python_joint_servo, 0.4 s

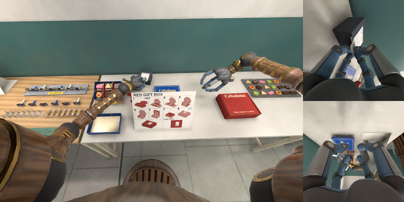R joints 59 86 -105 77 127 -70 -136, 724 -348 1043, -6 59 -81, -78 47 41, 40, tips 0 -30 179, 30 0 179, 0 30 178, -30 0 179. L joints 58 41 -92 93 21 -30 -112, 854 146 932, 80 -37 -47, 59 51 62, 3, tips 0 12 178, 11 0 178, 0 -10 177, -13 2 177. Torso joints 452. Base. Head 5 55. Camera 109 4 1685, 57 5 -82, 9 -100 0
right.servo_j([1.022, 1.497, -1.832, 1.336, 2.217, -1.221, -2.376])
right.gripper.move(0.040)
right.move_thumb(0.000, -0.030, 0.179)
right.move_index(0.030, 0.000, 0.179)
right.move_middle(0.000, 0.030, 0.178)
right.move_ring(-0.030, 0.000, 0.179)
left.servo_j([1.015, 0.724, -1.614, 1.623, 0.374, -0.527, -1.959])
left.gripper.move(0.003)
left.move_thumb(0.000, 0.012, 0.178)
left.move_index(0.011, 0.000, 0.178)
left.move_middle(0.000, -0.010, 0.177)
left.move_ring(-0.013, 0.002, 0.177)
torso.move(0.452)
base.move(0.000, 0.000, 0.000)
head.move(0.086, 0.961)

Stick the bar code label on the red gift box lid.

right.servo_j([1.028, 1.500, -1.832, 1.346, 2.216, -1.218, -2.374])
right.move_thumb(0.000, -0.029, 0.178)
right.move_index(0.030, 0.000, 0.178)
right.move_ring(-0.030, 0.000, 0.178)
left.servo_j([1.039, 0.743, -1.610, 1.702, 0.376, -0.582, -1.942])
left.gripper.move(0.000)
left.move_thumb(0.000, 0.005, 0.173)
left.move_index(-0.001, 0.001, 0.170)
left.move_middle(0.000, 0.002, 0.170)
left.move_ring(-0.001, 0.000, 0.171)
head.move(0.085, 0.961)
